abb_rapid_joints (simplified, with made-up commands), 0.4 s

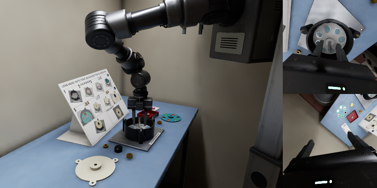R joints 147 -4 -133 104 -30 45 -159, 457 -21 488, 0 0 -100, 0 100 0, 110. L joints 67 63 -114 120 -54 -30 -72, 309 388 73, 0 0 -100, -53 -85 0, 41. Torso joints 925. Base. Camera -455 808 479, 84 -47 -29, -48 -88 2
T_ROB_R: MoveAbsJ [146.6,-4.4,-133.2,104.2,-30.1,44.7,-159.1], v10, fine, tool0;
T_ROB_R: g_MoveTo 110.0;
T_ROB_L: MoveAbsJ [67.3,62.7,-114.1,120.3,-54.2,-30.2,-71.8], v10, fine, tool0;
T_ROB_L: g_MoveTo 40.6;
Set_torso [925.2];
Set_base [0.0,0.0,0.0];

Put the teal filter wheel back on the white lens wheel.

T_ROB_R: MoveAbsJ [146.5,-4.4,-133.4,104.0,-30.1,44.8,-159.4], v10, fine, tool0;
T_ROB_L: MoveAbsJ [74.0,54.6,-114.0,125.6,-64.0,-28.7,-55.4], v150, fine, tool0;
T_ROB_L: g_MoveTo 46.6;
Set_base [0.1,0.0,0.0];
